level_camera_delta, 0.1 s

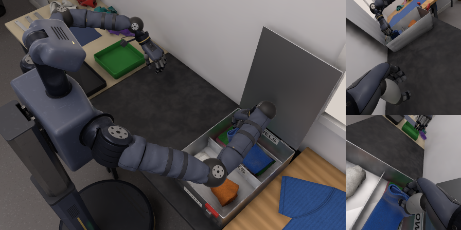R 268 1124 780, 7 99 -12, -53 14 83, 2, tips 19 44 122, 21 62 125, 4 60 125, -13 56 122, -27 58 109. L -105 1089 1120, 0 100 0, -79 0 62, 30, tips 15 -24 124, 21 -69 125, 4 -69 125, -12 -70 122, -28 -71 110. Base. Camera 2062, -1 79 61, 100 1 0

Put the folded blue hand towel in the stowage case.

R496519508505501502498t500523488i499484494m501493497r500501500 L500500500500500500499t500500500i500500500m500500500r500500500l500500500 B500500500
